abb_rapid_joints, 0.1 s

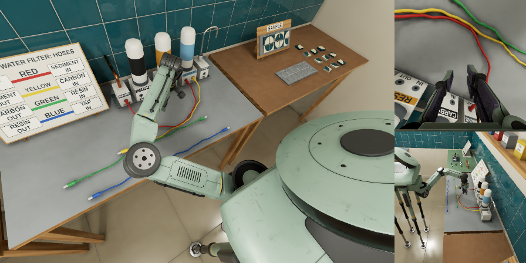R joints -58 110 77 100 -102 -97 -78, 738 56 944, 15 9 -98, -54 84 0, 30. Torso joints 570. Base. Camera 195 289 1616, 42 -36 -83, -52 -84 11
MoveAbsJ [-57.9,109.8,76.7,100.2,-102.2,-96.5,-77.9], vmax, fine, tool0;
g_MoveTo 29.8;
Set_torso [570.4];
Set_base [0.0,0.0,0.0];

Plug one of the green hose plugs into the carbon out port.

MoveAbsJ [-65.2,109.4,75.9,102.1,-102.2,-97.0,-80.1], vmax, fine, tool0;
